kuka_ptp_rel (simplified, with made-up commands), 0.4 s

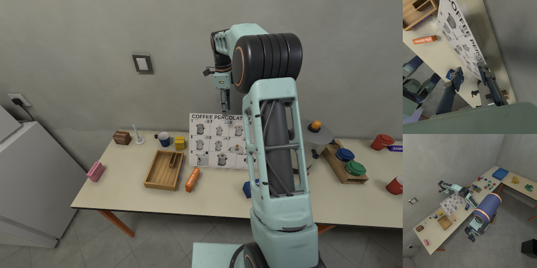R joints -11 40 -3 65 -8 80 115, 611 47 333, -5 -17 -98, 96 -27 -1, 45. Torso joints 412. Base. Camera 1 138 771, 71 3 -71, 4 -100 0

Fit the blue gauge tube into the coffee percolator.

PTP_REL {A1 0.01, A2 0.04, A3 0.00, A4 -0.05, A5 0.01, A6 0.02, A7 -0.02}
SET_base({forward 11.1, left 66.8, turn_left -0.11})
